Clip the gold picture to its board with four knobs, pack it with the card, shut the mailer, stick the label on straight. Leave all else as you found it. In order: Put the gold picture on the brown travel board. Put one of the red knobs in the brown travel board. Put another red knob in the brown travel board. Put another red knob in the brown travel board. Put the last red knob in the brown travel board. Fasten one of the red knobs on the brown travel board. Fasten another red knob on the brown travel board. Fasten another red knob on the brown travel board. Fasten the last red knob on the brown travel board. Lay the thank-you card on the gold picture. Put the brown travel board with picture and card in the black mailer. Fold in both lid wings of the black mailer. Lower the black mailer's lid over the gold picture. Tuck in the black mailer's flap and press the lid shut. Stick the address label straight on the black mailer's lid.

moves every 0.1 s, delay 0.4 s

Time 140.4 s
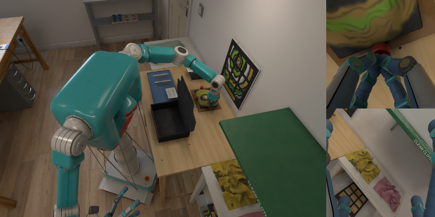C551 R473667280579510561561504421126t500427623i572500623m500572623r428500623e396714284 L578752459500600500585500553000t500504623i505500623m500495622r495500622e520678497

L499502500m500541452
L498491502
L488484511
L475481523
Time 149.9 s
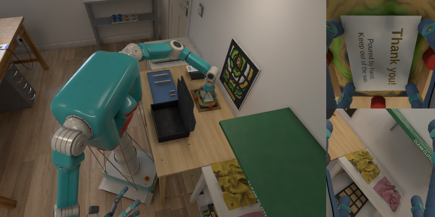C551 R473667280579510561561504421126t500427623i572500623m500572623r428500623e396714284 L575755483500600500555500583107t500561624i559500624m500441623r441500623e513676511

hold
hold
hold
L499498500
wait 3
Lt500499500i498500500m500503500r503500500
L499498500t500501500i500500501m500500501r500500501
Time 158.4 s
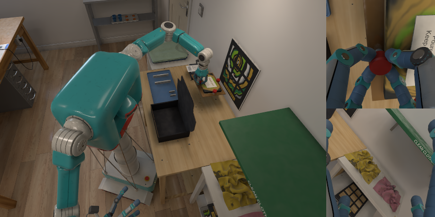C551 R473667280579510561561504421126t500427623i572500623m500572623r428500623e396715284 L557720484500600500551500586018t500516622i516500622m500485623r485500622e502654528

hold
hold
hold
B499500501
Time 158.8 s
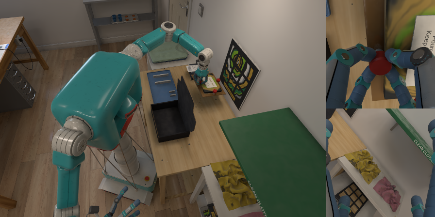C551 R473667280579510561561504421126t500427623i572500623m500572623r428500623e396715284 L557720484500600500551500586018t500516622i516500622m500485623r485500622e502654528

B496500509
B491500523
R498498501 L498497502 B484500539
L497497503 B479501552
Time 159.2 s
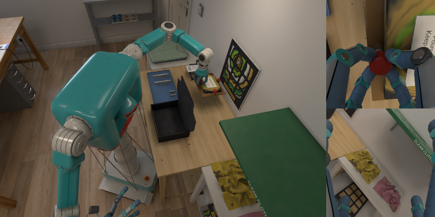C551 R473667280579510561561504421126t500427623i572500623m500572623r428500623e396715284 L557720484499600500551500586018t500516622i516500622m500485623r485500622e502654528

R498498501 B475502563
L499498500 B472502575
L499498500i457500460r542500457 B471502585
R499499500 B471504588
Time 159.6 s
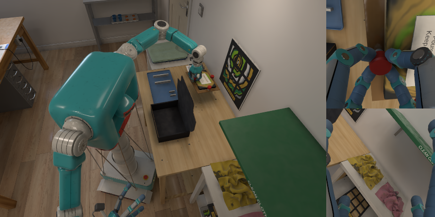C551 R477667285574510567566505425126t500427623i572500623m500572623r428500623e399715283 L546720494499600500545500589018t500516622i516500622m500485623r485500622e491654533

L500498500 B473505588
B476506585
B480507575
B485508559
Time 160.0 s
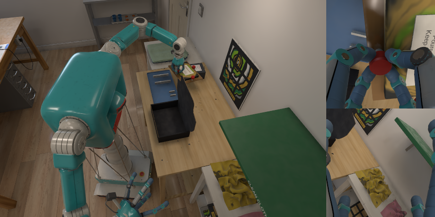C551 R483667297562510578578504437126t500427623i572500623m500572623r428500623e406715282 L517720514500600500530500595018t500516622i516500622m500485623r485500622e457654543

L501497499 B491509541
L502498499
R500499499 L503498499
R498499497 L502498498
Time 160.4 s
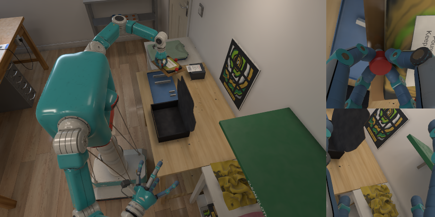C551 R492667312547510588588504452126t500427623i572500623m500572623r428500623e420715283 L486720532500600500512500599018t500516622i516500622m500485623r485500622e418654550

hold
hold
hold
B500500500
